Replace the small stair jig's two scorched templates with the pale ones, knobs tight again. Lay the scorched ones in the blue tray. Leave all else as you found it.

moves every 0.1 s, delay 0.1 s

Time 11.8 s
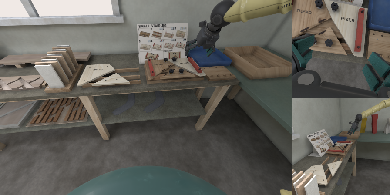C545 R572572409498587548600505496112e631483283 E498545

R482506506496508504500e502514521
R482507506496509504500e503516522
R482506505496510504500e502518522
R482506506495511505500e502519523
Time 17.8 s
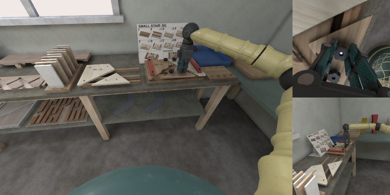C545 R561604420500600500518500402028e640560330 E498545

R499499499499449500500
R499499499499448500500
R499499499499448500500e500503500
R499499500499449500500
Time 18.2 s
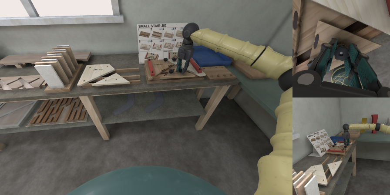C545 R561604420500600501582500443028e640562330 E498545

R499499500499449500500
R499499500499449500500e499504502
R500499499500449500500
R500499499500449500500
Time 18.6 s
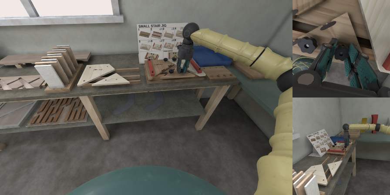C545 R561605420500600500599500516028e640564330 E498545

R500499500499449499500e499504501
R499499500499448499500
R499499500500448500500
R499499499500449500500e500502500
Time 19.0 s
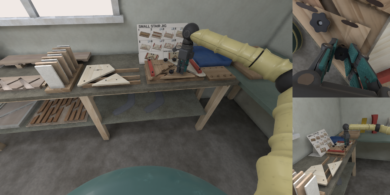C545 R561605420500600500559500580028e640565331 E498545

R500499499500449500500
R500499500500449500500
R500499500500449500500e499502501
R500499500500449500500
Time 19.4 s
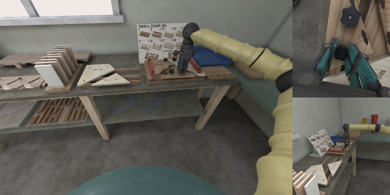C545 R561604420500600500487500599028e640565331 E498545

R500499500500449500500
R499499500500448500500e499504502
R499499500500448500500
R499499499500449500500
